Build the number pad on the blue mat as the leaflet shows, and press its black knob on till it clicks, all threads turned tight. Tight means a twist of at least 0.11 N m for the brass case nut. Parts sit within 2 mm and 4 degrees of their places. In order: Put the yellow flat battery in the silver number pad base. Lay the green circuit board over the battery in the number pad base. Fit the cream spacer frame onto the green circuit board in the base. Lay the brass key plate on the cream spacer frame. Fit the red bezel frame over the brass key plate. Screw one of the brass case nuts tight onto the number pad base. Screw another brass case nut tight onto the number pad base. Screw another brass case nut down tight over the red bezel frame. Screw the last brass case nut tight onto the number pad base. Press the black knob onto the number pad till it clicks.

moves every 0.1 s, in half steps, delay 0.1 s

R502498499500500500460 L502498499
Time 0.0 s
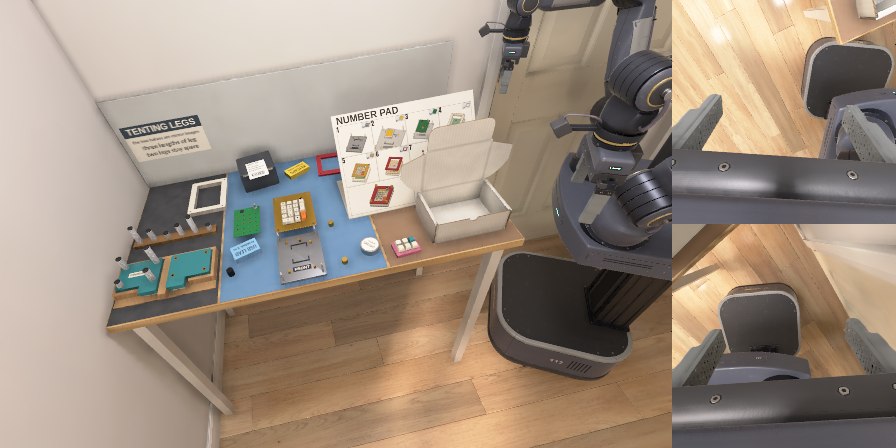C545 R620632522500600500533500594110e698575528 L607624376500600500533500594110e685574380

R485506497501496502460
R460518492500492504460
R427530486499486507500
R407538480501482511460
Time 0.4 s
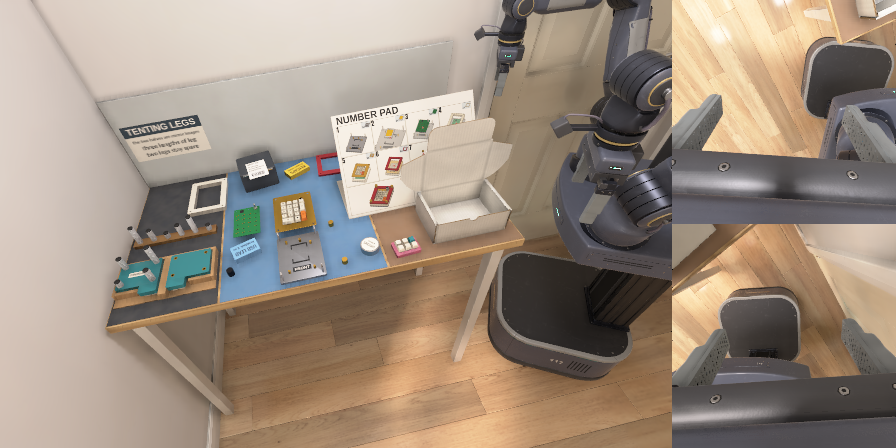C545 R615635521498600500529501596096e695575528 L607624376500600500533500594110e685574380

R393544476502480513465
R388548474502480513500 L503500501
R387548477501480511500
R386546475500478513500
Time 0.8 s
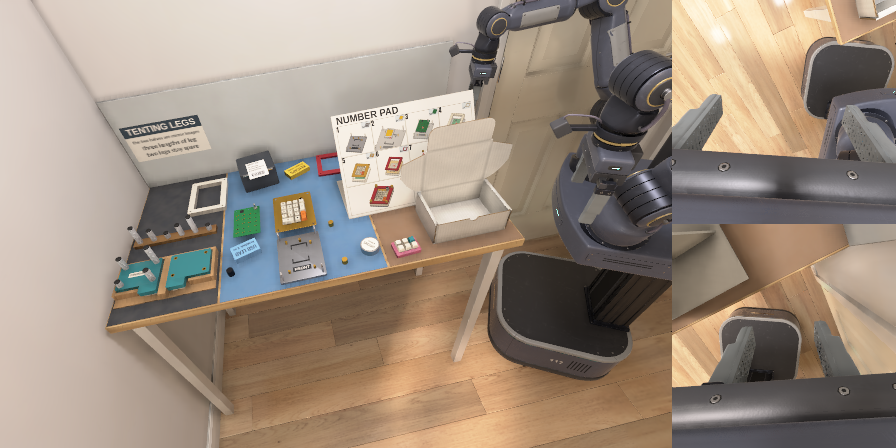C545 R592644516491600500516501599054e678579528 L607625376500600500533500594110e685574380

R389544476500478513500
R388546474500478513500
R386548475500480513500
R389546476500480513500
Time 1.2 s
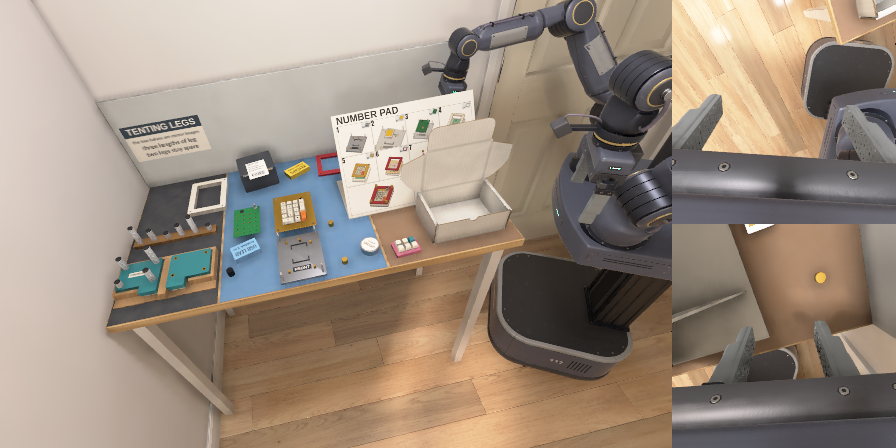C545 R569654511484599498500502600054e658588525 L607625376500600500533500594110e685574380

R388546474500478513500
R389544476502478513500
R401548479502482513500
R421552482501486511500
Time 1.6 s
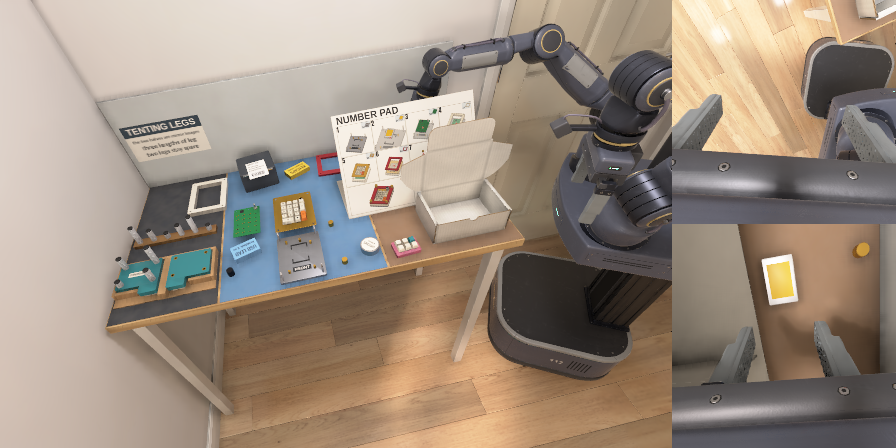C545 R546664506477597496485501599054e640603519 L607625376500600500533500594110e685574380

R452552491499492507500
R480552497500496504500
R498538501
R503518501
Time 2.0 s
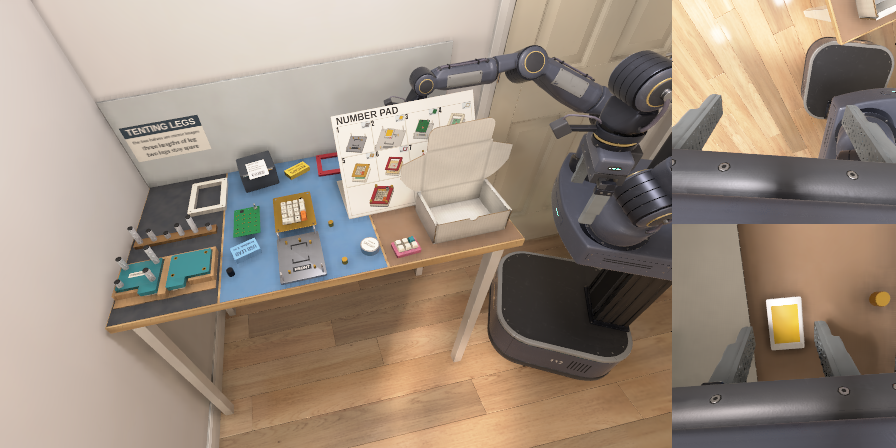C545 R538675504473596495480500598054e632615515 L607625376500600500533500594110e685574380

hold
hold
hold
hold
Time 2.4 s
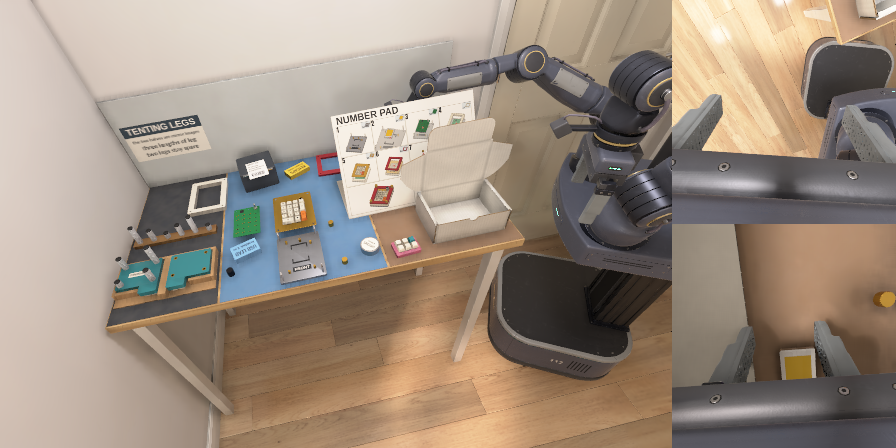C545 R538676504473596495480500598054e632615516 L607625376500600500533500594110e685574380

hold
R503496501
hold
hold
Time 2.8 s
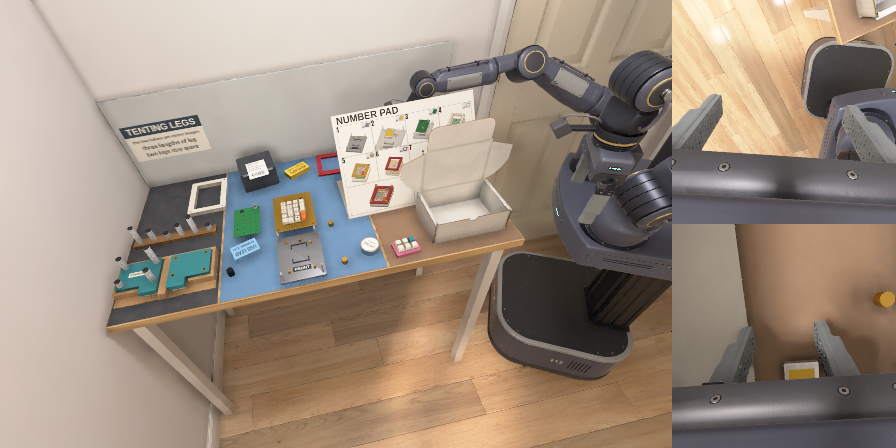C545 R538676504473596495480500598054e632615516 L607625376500600500533500594110e685574380

hold
R522496509
R542494517
R562496529
R572504530500502500500
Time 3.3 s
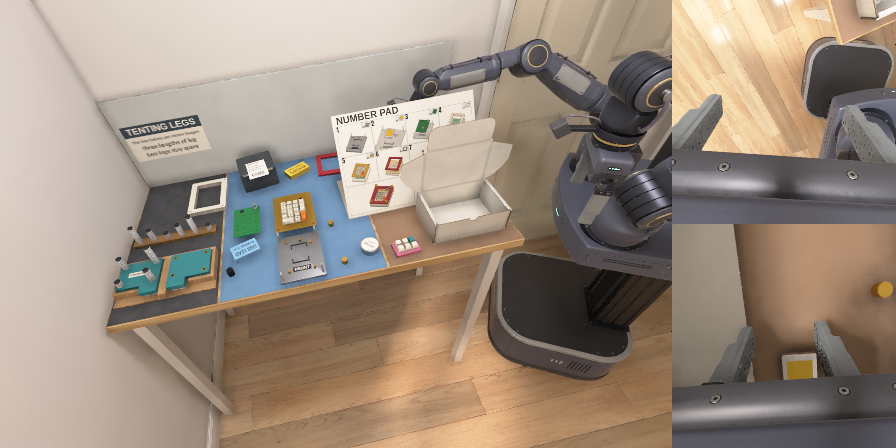C545 R541675506473596495480500598054e635611519 L607625376500600500533500594110e685574380

R566506527
R550504519
R529502512
hold
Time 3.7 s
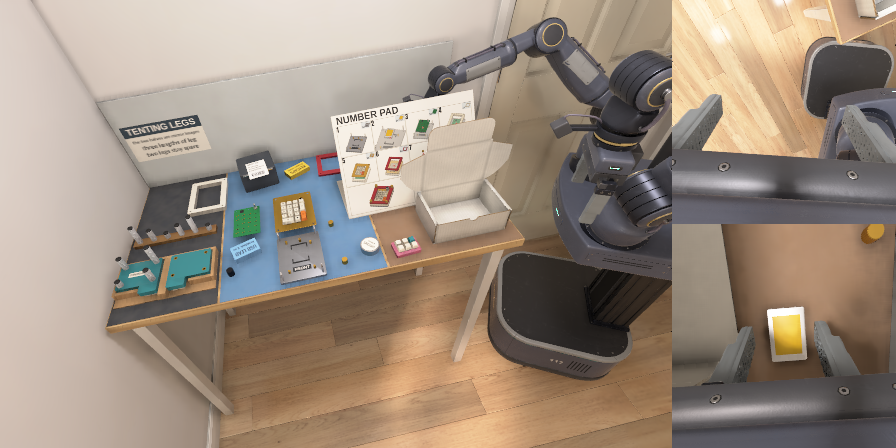C545 R554676511472596495481500598054e645601526 L607625376500600500533500594110e685574380

R503500501
hold
hold
hold
R502518499
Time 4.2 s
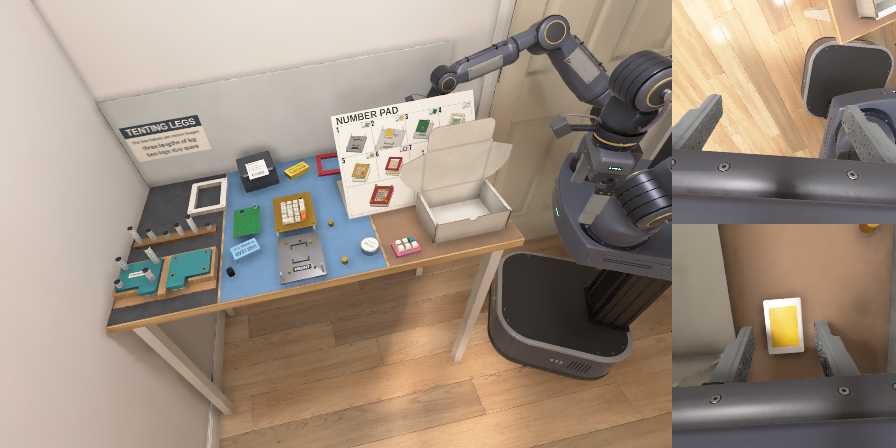C545 R555677511473596495481500598054e646600527 L607625376500600500533500594110e685574380

R502538499e488518508
R503544501
R503532501500500500500
R503514501
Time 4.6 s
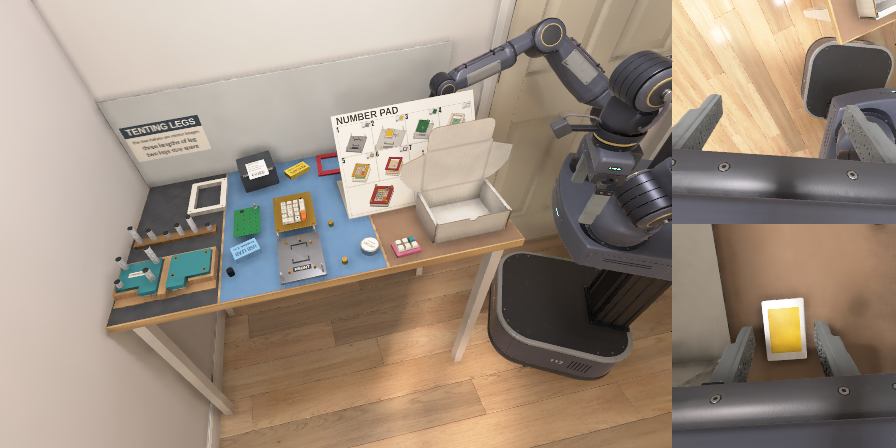C545 R555683511473596495481500598054e644603528 L607625376500600500533500594110e685574380

hold
R503500501
R502498499500500500481
hold
hold
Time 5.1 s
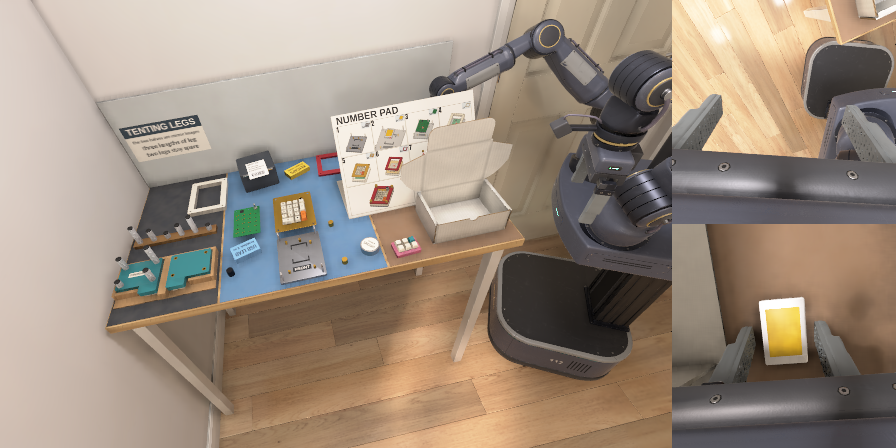C545 R555685511473596495481500598054e644603528 L607625376500600500533500594110e685574380

hold
hold
hold
hold
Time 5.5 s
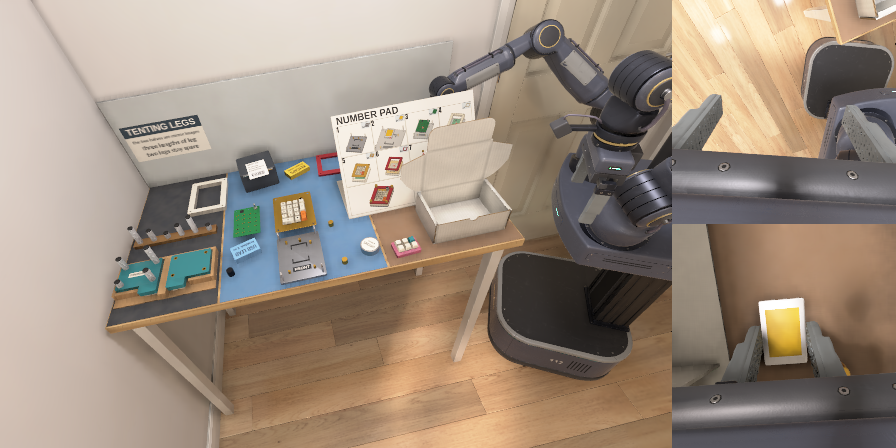C545 R555685511473596495481500598039e644603528 L607625376500600500533500594110e685574380

hold
R503500501500500500494
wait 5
R501502502
hold
hold
R503474501
R503446501
R509418500
R523416502500498500500
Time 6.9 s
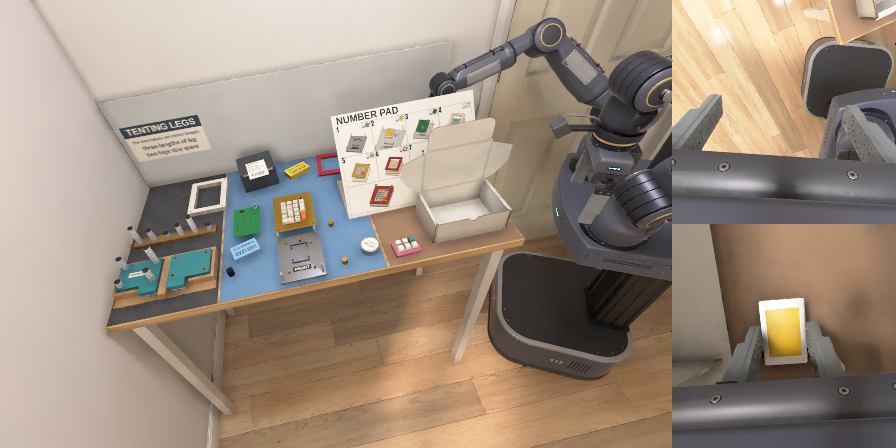C545 R555680511473596495481500598039e645602528 L607625376500600500533500594110e685574380

R552424505500496500500
R576434508500494500500
R588442504500494500500
R589440499499494498500
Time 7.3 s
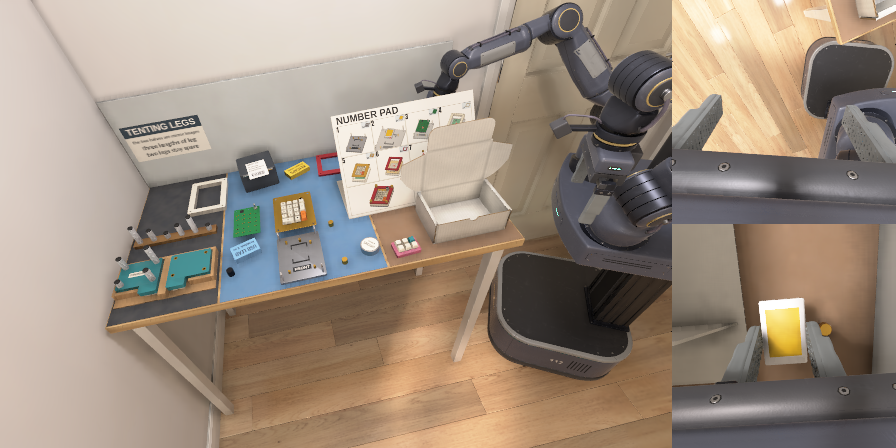C545 R564665512473596495479499598039e656592529 L607625376500600500533500594110e685574380

R588440491499496498500
R587438485
R582440476
R579438470
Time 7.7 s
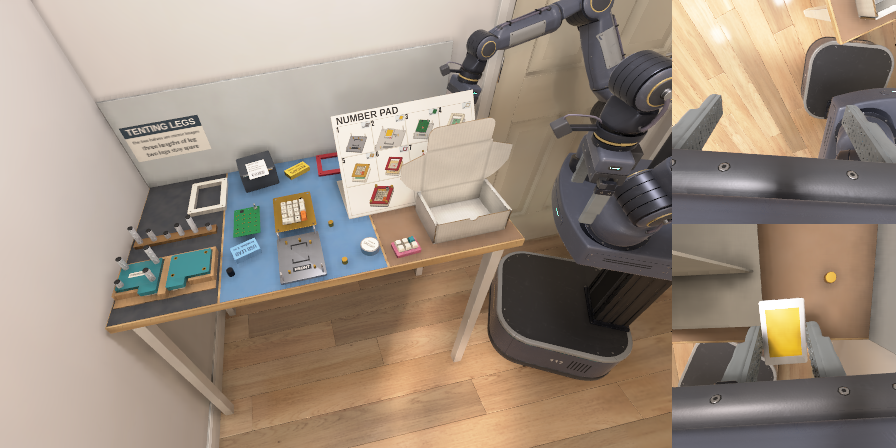C545 R582653511473596494476500597039e673583531 L607625376500600500533500594110e685574380

R577438462500502500500
R576438459
R571438459500504500500
R567442459499504498500
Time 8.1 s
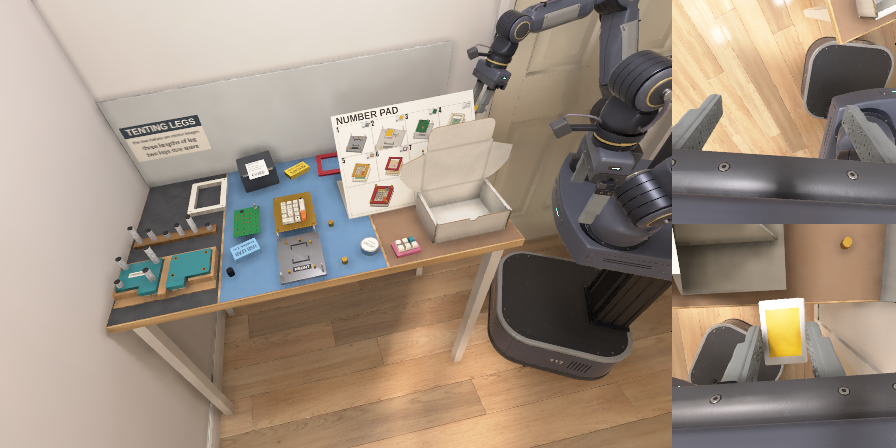C545 R598640504473596494477499597039e689577529 L607625376500600500533500594110e685574380

R564444458499504498500
R561446462500504500500
R552450466500504500500
R543462474
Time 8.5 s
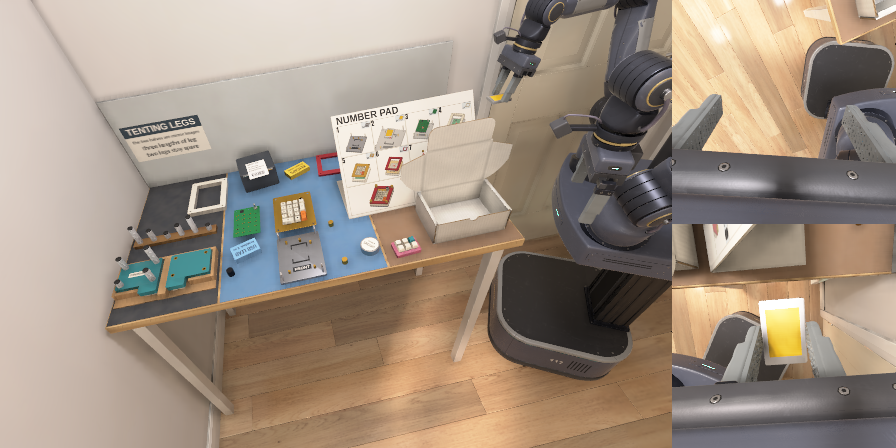C545 R610629495473596495480500598039e699575527 L607625376500600500533500594110e685574380

R524478485
hold
hold
hold
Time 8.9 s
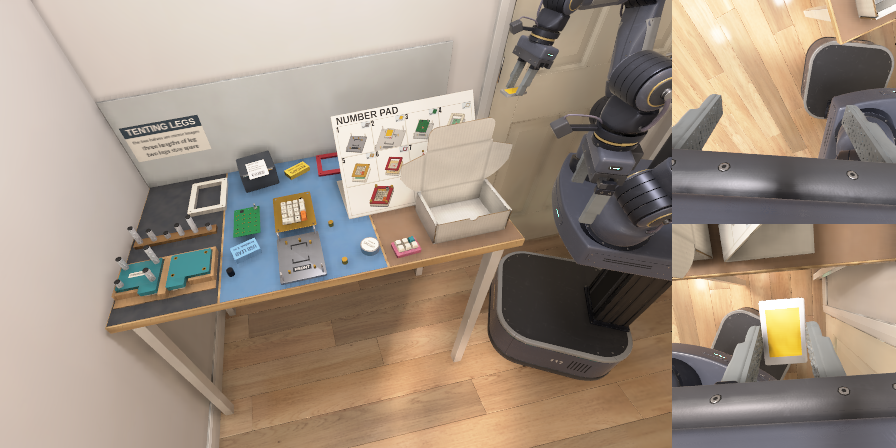C545 R616624492473596495481500598039e703574526 L607624376500600500533500594110e685574380

hold
hold
B499504500
B498510500
B497519500
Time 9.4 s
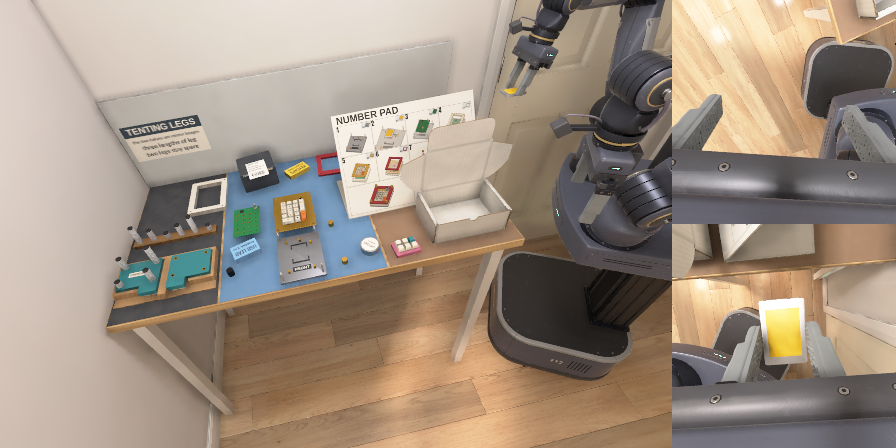C545 R616624492473596495481500598039e703574526 L607624376500600500533500594110e685574380

B495526500
B494534501
B492541501
B491548501
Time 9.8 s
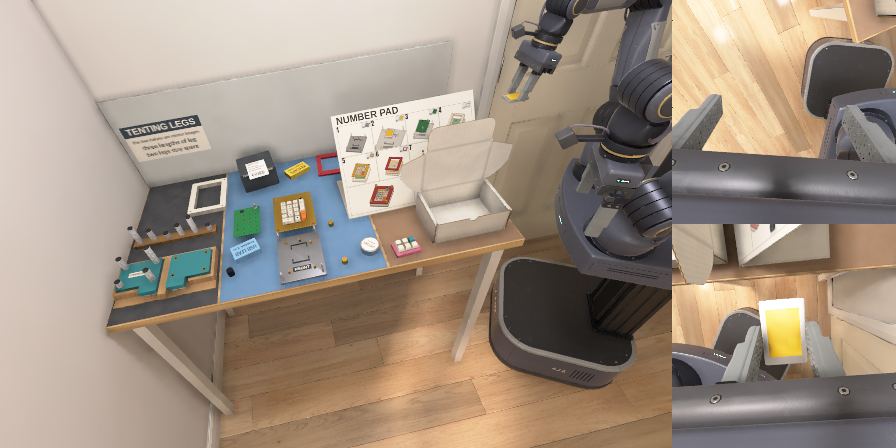C545 R614624482473596495481500598039e701574516 L606624366500600500533500594110e683574370

B490553500
B490558501
B489562501
B488567501
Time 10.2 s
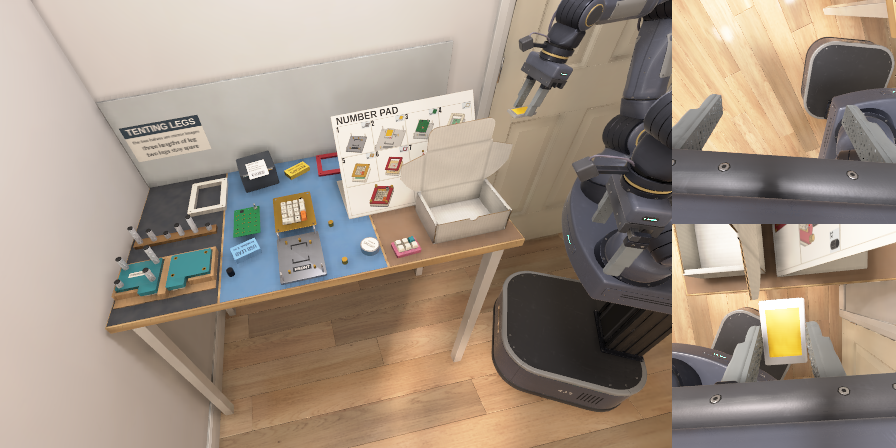C545 R611624460473596495480500598039e698574495 L603624344500600500533500595110e680574349

B487571501
B487574501
B486574501
B486576501
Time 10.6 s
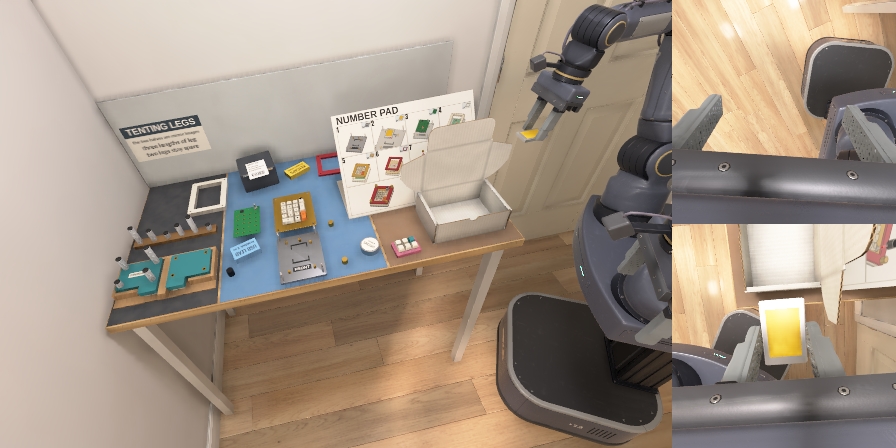C545 R606624431473596495480500598039e693574466 L598625315500600500532500595110e676574320

B486575501
B487573501
B487571501
B487569501
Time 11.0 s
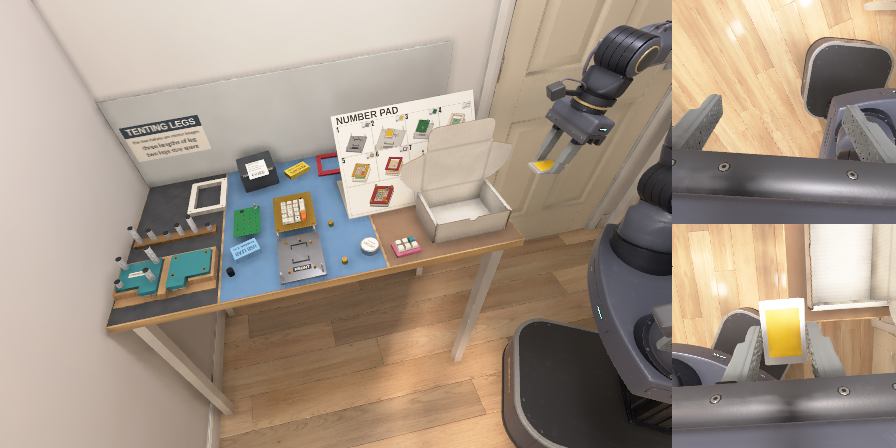C545 R602624403473596495480500598039e688574435 L594625287500600500532500595110e671574289

B488566501
B489561501
B490557501
B491551500
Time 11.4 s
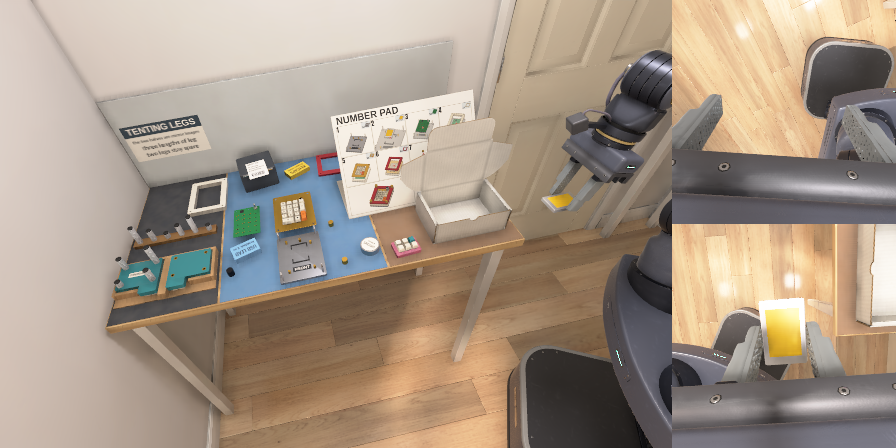C545 R597624372473596495480500598039e684574408 L590625256500600500532500595110e668574262

B492543500
B493537500
B494530501
B496523501
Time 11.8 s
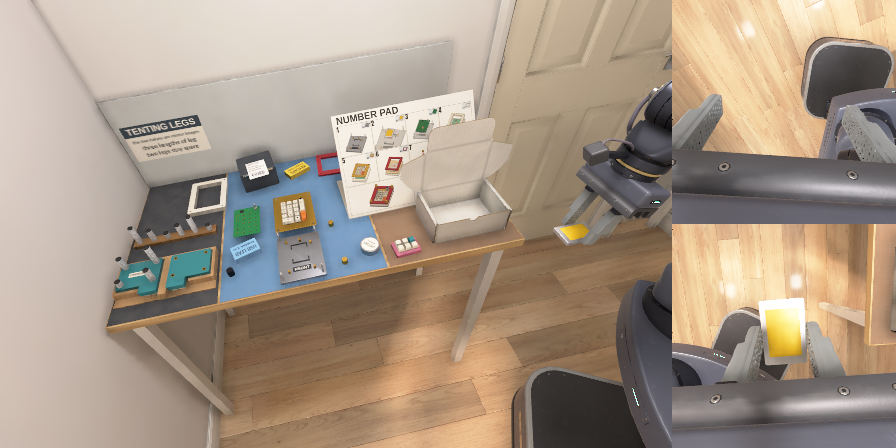C545 R595624353473596495480500598039e681574389 L587625237500600500532500595110e665574243

B497515500
B499507500
B502503498
B508504493
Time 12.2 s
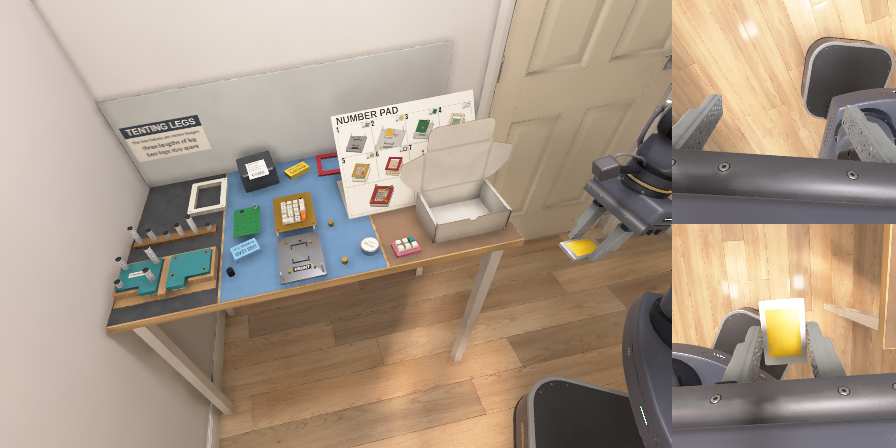C545 R594624346473596495480500598039e680574382 L587625230500600500532500595110e664574236

B515509486
B523513480
B530517474
B536520468
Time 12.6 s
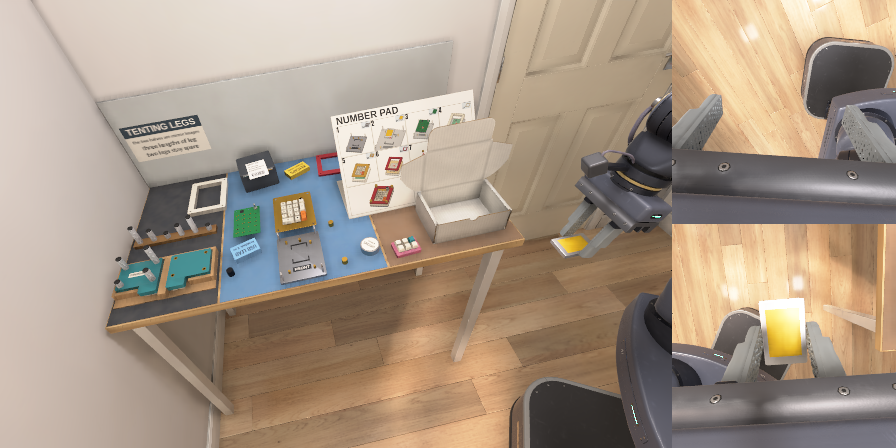C545 R591624348473596495482500598039e677574381 L581624232500600500534500594110e656574235

B541523462
B547526457
B553528452
B556529450
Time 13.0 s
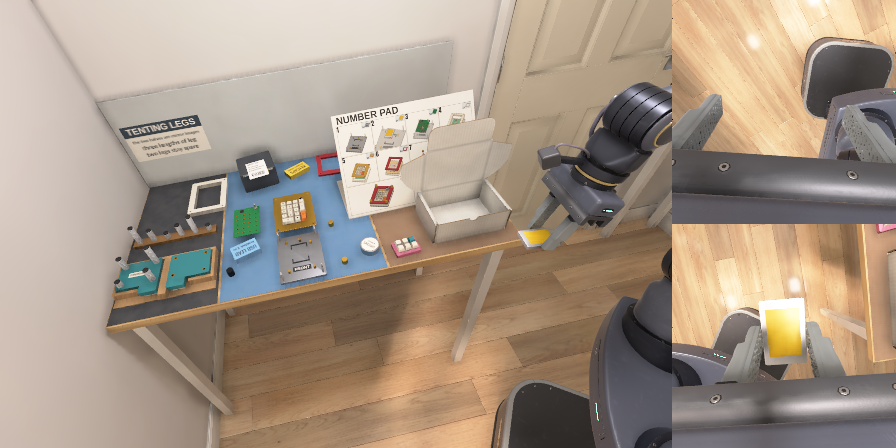C545 R576624354472596498493500600039e666574378 L553624240500600500544500590110e630574235

B562532445
B563533445
B565534442
B567535440
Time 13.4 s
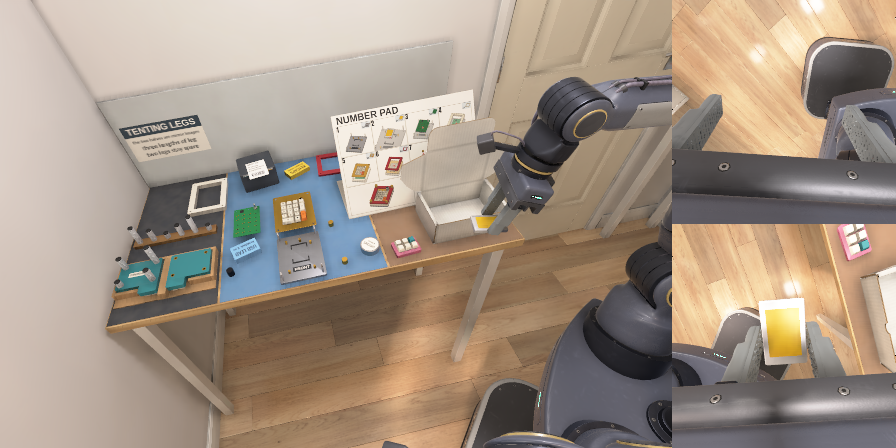C545 R557624365473596502508500600039e651574375 L518625256500600500557500582110e594574240

B567535440
B568535439
B565534442
B564534443
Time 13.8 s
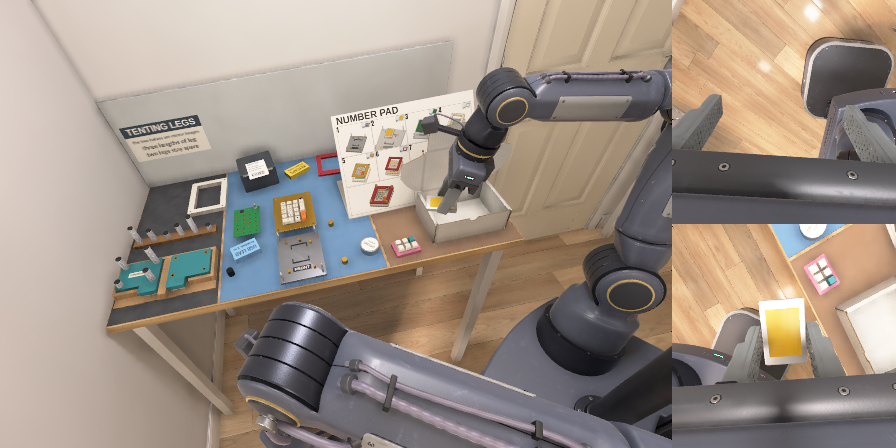C545 R539624382474596507525500597039e633574375 L481625281500600500570500571110e553574252

B563533444
B557530449
B553528453
B548526457
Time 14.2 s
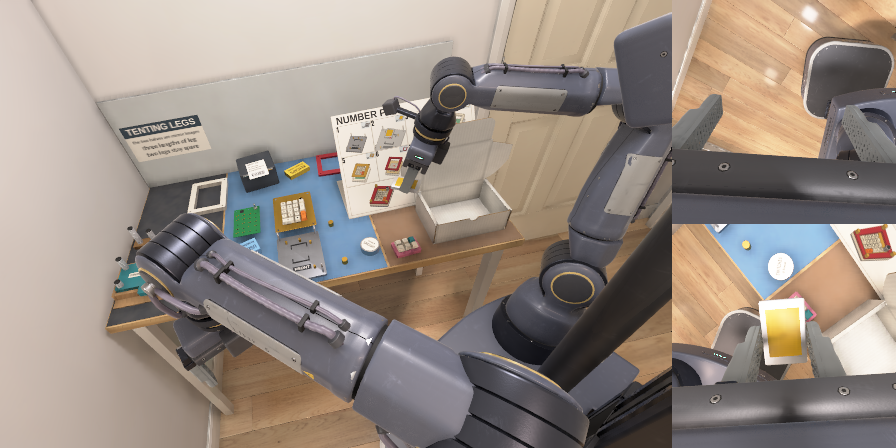C545 R525624399475596511540500592039e616574378 L451625309500600500581500559110e518574269

B543523461
B537520466
B531517472
B524514478
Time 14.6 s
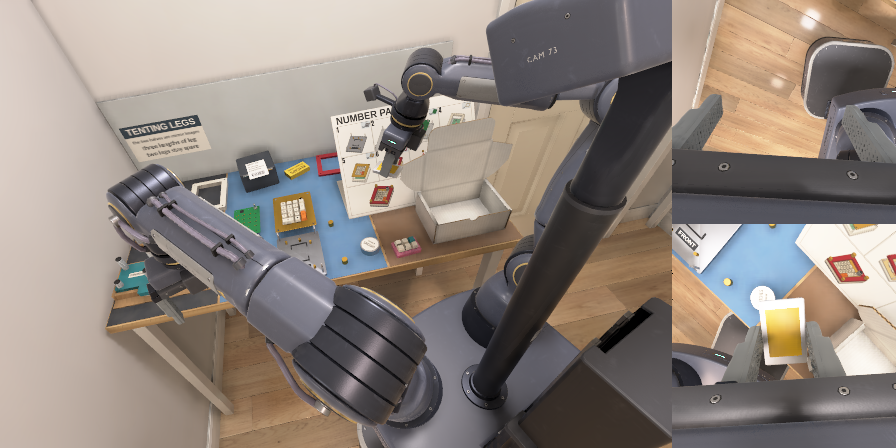C545 R517624413476596514550500586039e605574382 L434625332500600500587500549110e495574284

B518510484
B510506491
hold
hold
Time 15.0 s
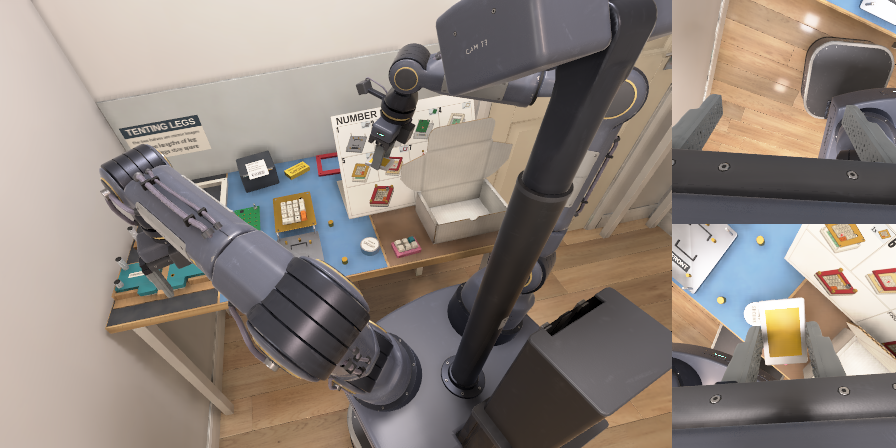C545 R513624420477596515554500584039e601574384 L427625342500600500589500545110e486574292

hold
hold
hold
hold
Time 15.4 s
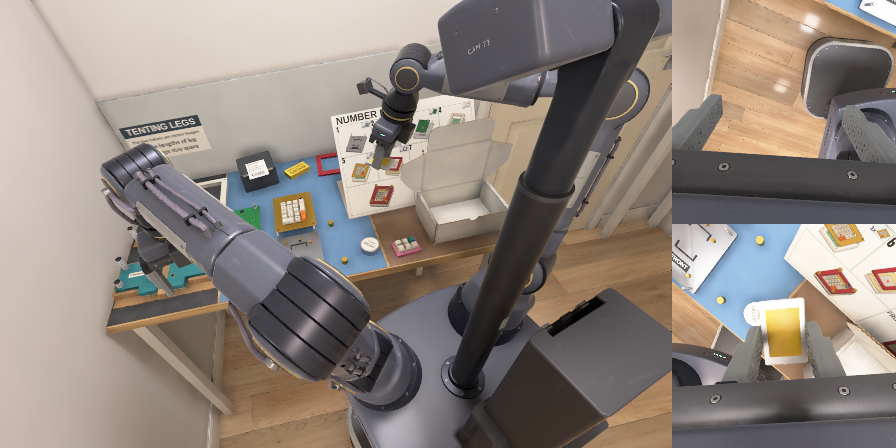C545 R514624420477596515554500584039e600574384 L427624342500600500589500545110e486574292

hold
R479516493500508500500
R455536485500518500500
R429558478500528500500
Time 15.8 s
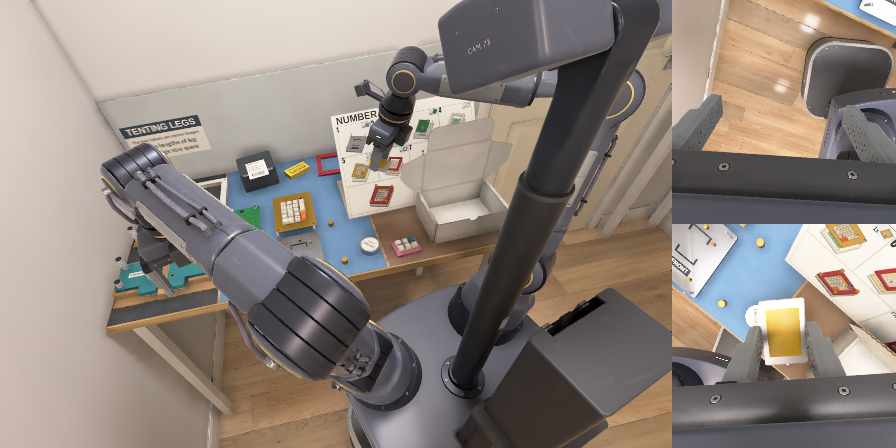C545 R511626419478596516558500582039e599574385 L427624342500600500589500545110e486574292

R416568474500534500500
R410574472500536500500
R408574473501538503500
R410572474501538503500
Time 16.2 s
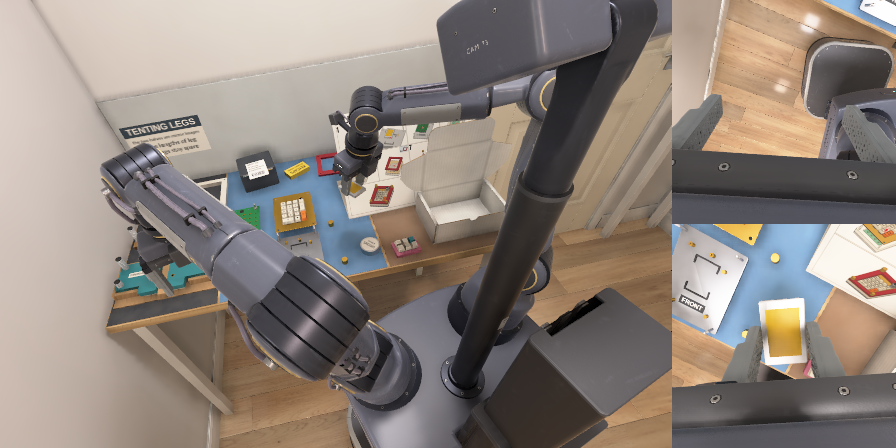C545 R494640414483596520575499566039e584575392 L427625342500600500589500545110e486574292

R408572471501538503500
R408574471500538500500
R410572472499536502500
R414572473501536503500
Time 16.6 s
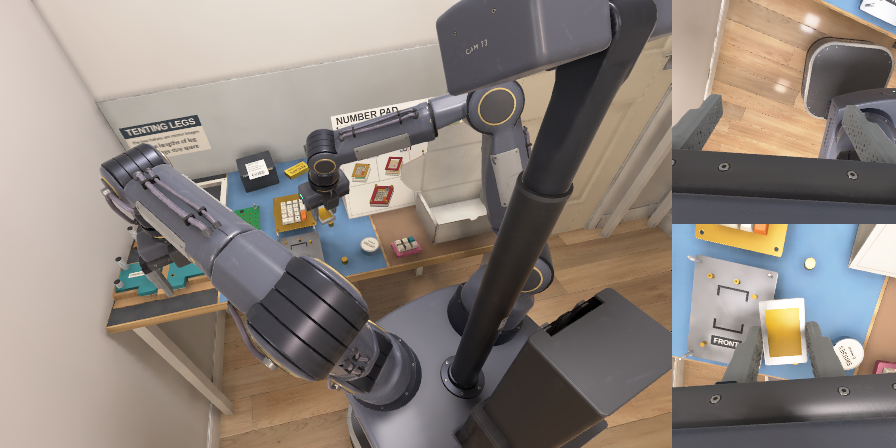C545 R474656408489596525590499543039e560579394 L427625342500600500589500545110e486574292

R418566474501534503500
R433554479502528501500
R451540483500522500500
R475520492499512502500
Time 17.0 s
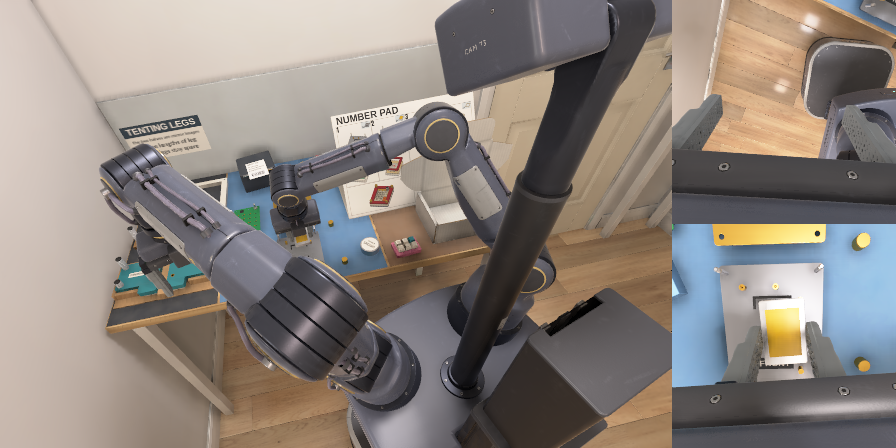C545 R460668404494596527597499524039e538588390 L426625342500600500589500545110e486574292

hold
hold
hold
hold
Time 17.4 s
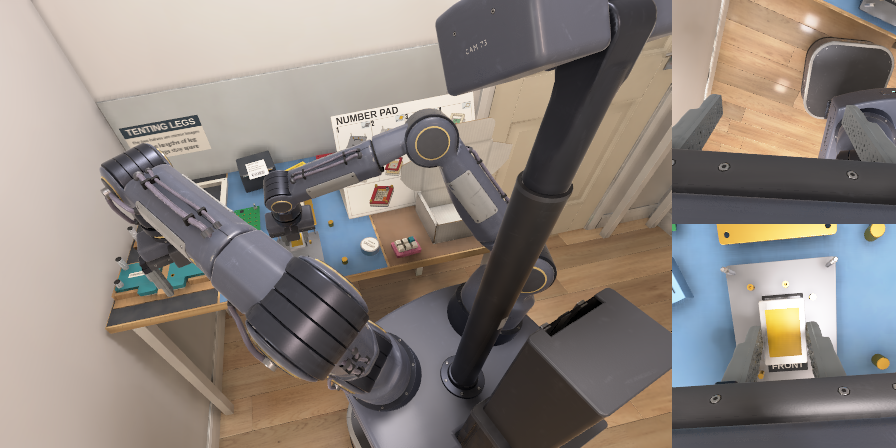C545 R456671403495596527598500519039e534591389 L427625342500600500589500545110e486574292

hold
R503498499
R503496499
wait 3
R503516499
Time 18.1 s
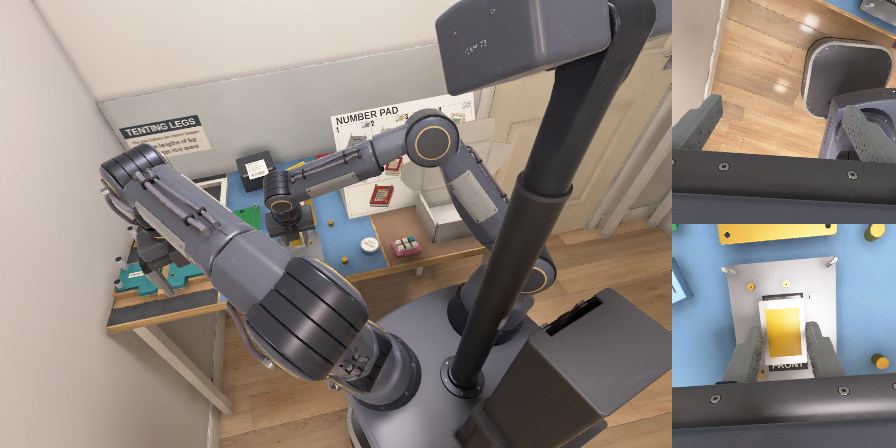C545 R456670403495596527598500519039e534591389 L427625342500600500589500545110e486574292

R502532501
R502542501
R502538501
R503530499
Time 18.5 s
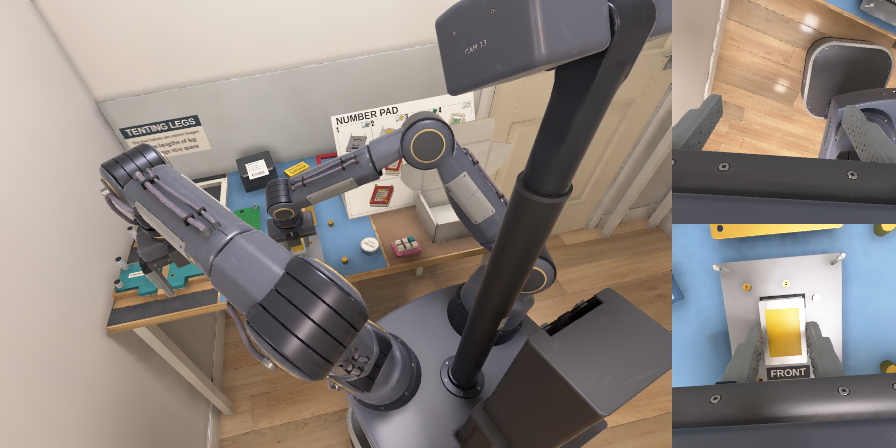C545 R456677403495596527598499519039e532592390 L427625342500600500589500545110e486574292

R503524499
R503518499
R503512499
R503506499
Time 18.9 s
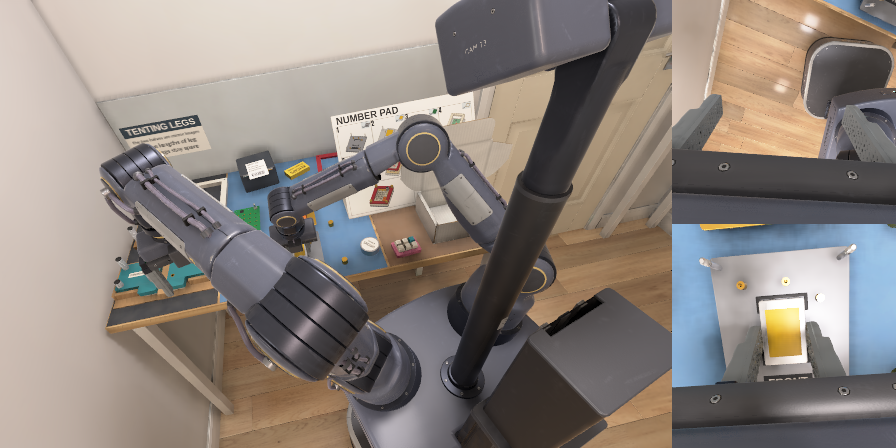C545 R456682403495596527598500519039e531594390 L427625342500600500589500545110e486574292

hold
hold
R503500499500500500511 L498510525500502500490
L495524553500504500500
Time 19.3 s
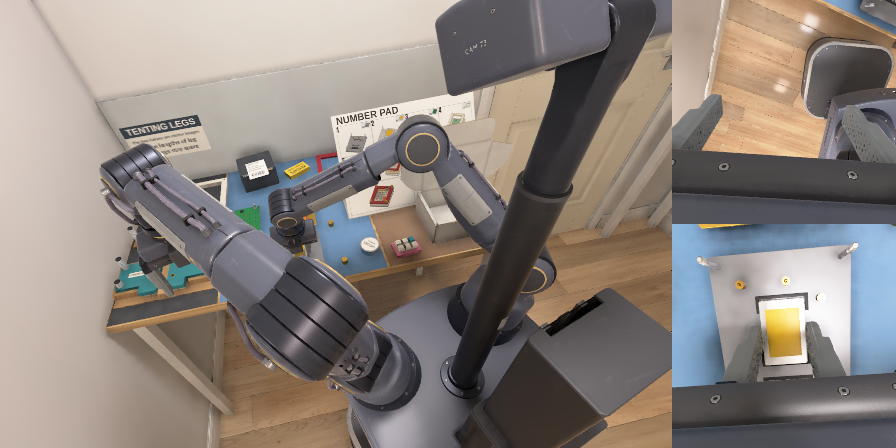C545 R456682403495596527598500519039e531594390 L427625343500600500589500545110e486574292

L490538581500508500500
L488546593500510500500
R502498501 L486548603500510500500
L487550607502508501500
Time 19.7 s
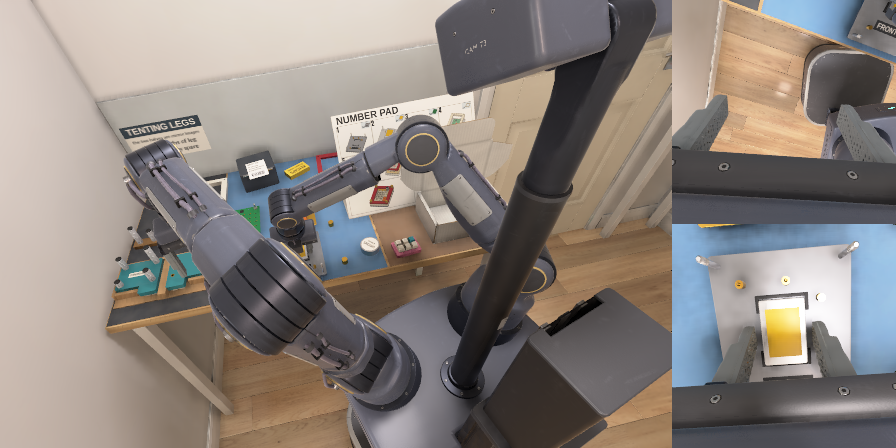C545 R456683403495596527598500519050e530594390 L424632357500600499591500541100e476574298

L488550606502508501500
R503492499 L487550606502510501500
R503468499 L486548605502510501500
R506440500e520484503 L486548605501510503500
